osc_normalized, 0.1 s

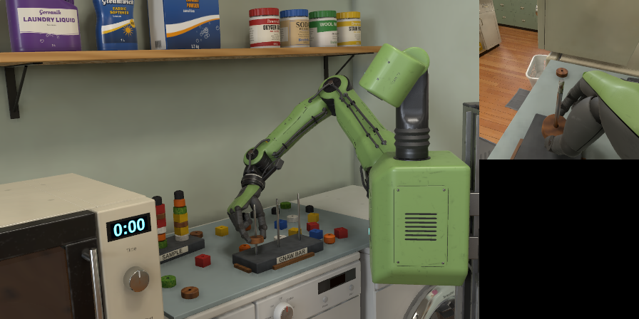R 407 -219 89, -34 31 -89, 67 74 0, 19, tips 16 22 124, 16 68 125, 6 45 62, -10 43 56. Base. Camera 178 1057 508, 20 -97 -17, -98 -19 -5

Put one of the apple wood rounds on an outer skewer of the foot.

[-0.002, 0.000, -0.054, 0.000, 0.000, -0.025, 0.91, 0.000, 0.000, 0.000, 0.000, 0.000, 0.000, 0.000, 0.000, 0.000, 0.000, 0.000, 0.000, 0.000, 0.000, 0.000]
